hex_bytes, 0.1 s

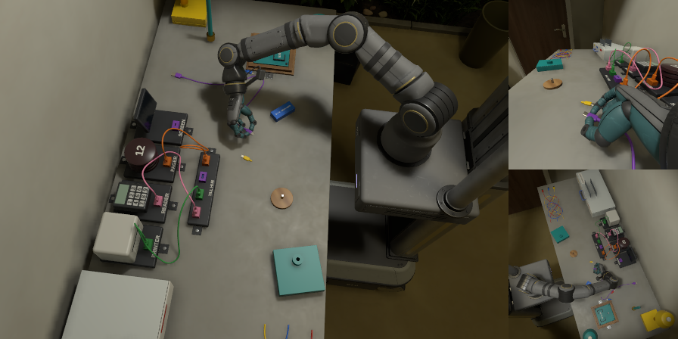R 29 1016 612, 56 72 -40, -58 0 -82, 2, tips 16 29 90, 15 48 91, 5 38 53. Base. Camera 1047, 4 90 44, 100 -4 0

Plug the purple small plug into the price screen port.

8788236DF85470478EFFF8007F380080080D801800800800800800800
